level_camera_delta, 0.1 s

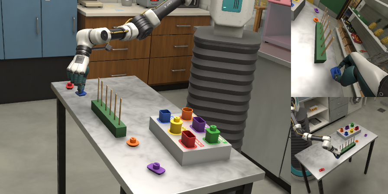R -227 569 1507, -1 100 -4, -17 -4 -99, 8, tips 16 30 124, 16 62 125, 7 44 66, -10 42 59, -22 41 53. Base. Camera 641, 3 36 93, 100 -7 0

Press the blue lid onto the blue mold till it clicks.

R507443497500504500492t501505499i500496499m500500500r500500500l500500500 B500500500
